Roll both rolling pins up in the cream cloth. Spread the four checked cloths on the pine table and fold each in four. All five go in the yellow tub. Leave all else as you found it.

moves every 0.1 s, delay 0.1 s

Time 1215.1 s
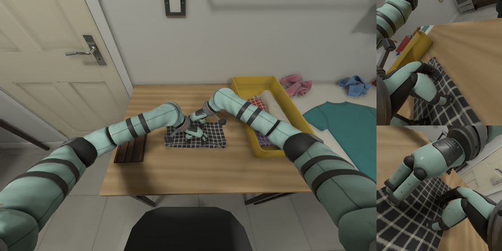C554 R507635345499600500400499505048t513509604i518569605m503570606e579589292 L507636325502600500400502505048t512491604i518430605m503430605e420592292 E500546

R500500499 L500500499
L500501499
Rt500501500m500499500 L500502499t500498500i500502500m500502500
R500500499t500505500i500497500m500498500 Lt501494500i499504500
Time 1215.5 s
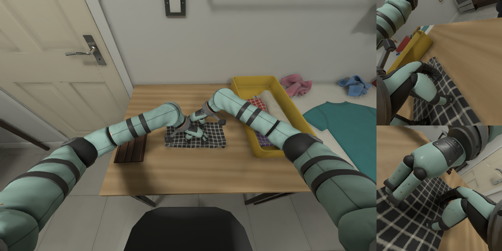C554 R507635345499600500400499505048t513509604i518569605m503570606e579589292 L507636325502600500400502505048t512491604i518430605m503430605e420593292 E500546

Rt500502500i500498500 L499502499t501488499i499507500m500503500
R500500499t500504500i500497500 Lt501483498i499510499m500505499
Rt500508499i500495499m500496499 L500501499t501486498i500507499
R501501500t500506500i500496500m500497500 Lt501492500m500504500
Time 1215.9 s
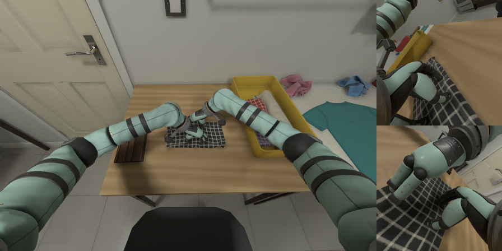C554 R507636345499600500400499505043t513512604i518567605m503568605e579589292 L507636325502600500400502505032t513481603i517439605m504434604e420592292 E500546

Lt500498500
Rm500498500 L500501499t500501501i500500501m500502501
Lt500502501
Rm500498500
Rt500501500 Lm500501500
Lt500504501i500498500
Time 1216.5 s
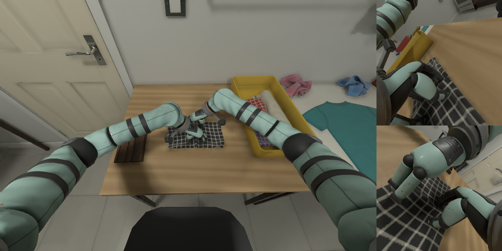C554 R507636345499600500400499505035t513516604i518563605m503564605e578589292 L507636325502600500400502505026t512478604i517441605m504437605e420593292 E500546

Rt500498500i500502500m500501500 Lt500507501i500495500m500498500
R500500499t500497500 Lt500509501i500494500m500497500
Rm500502500 Lt500510501
R500501499t500497500i500502500 Lt501511501
Lt501511500
